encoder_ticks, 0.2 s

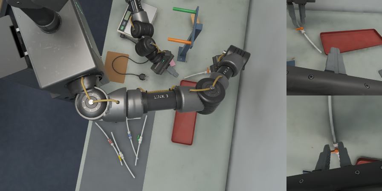R joints 85 21 -113 57 -63 14 -39, 631 -263 40, -2 10 -100, -21 -97 -9, 19. L joints 53 2 -99 100 2 -50 -116, 429 -221 97, 47 -74 -48, -84 -55 1, 0. Torso joints 796. Base. Camera 196 -361 1175, 4 9 -99, 93 -37 1
3010,2291,759,2696,1330,2207,1604,19,2649,2066,919,3184,2072,1476,734,0,796,0,0,2048

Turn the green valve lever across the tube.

3052,2306,752,2746,1315,2218,1632,22,2648,2066,918,3182,2075,1477,732,0,798,0,0,2048
